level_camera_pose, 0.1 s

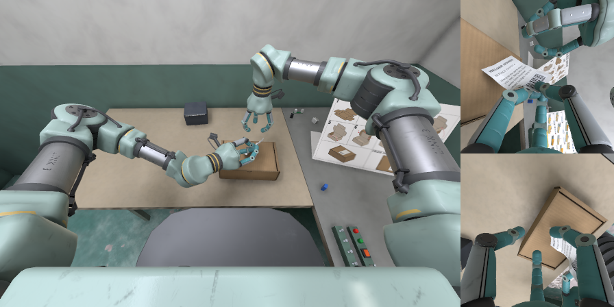R 103 438 477, 0 100 1, -5 1 -100, 48, tips 0 -32 147, 27 16 147, -28 16 147. L 79 436 364, 79 22 57, 2 -94 34, 0, tips 0 3 144, -7 -6 140, -12 3 146. Base. Head 0 52. Camera 602, 0 79 61, 100 0 0
R526610369500600501495501400048t500500500i500500500m500500500 L520609341579522557502406534000t500500500i500500500m500500500 B500500500 E500500

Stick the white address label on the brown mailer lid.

Rm501500500 L520609341579522556502406534019t500486492i490516488m531508478
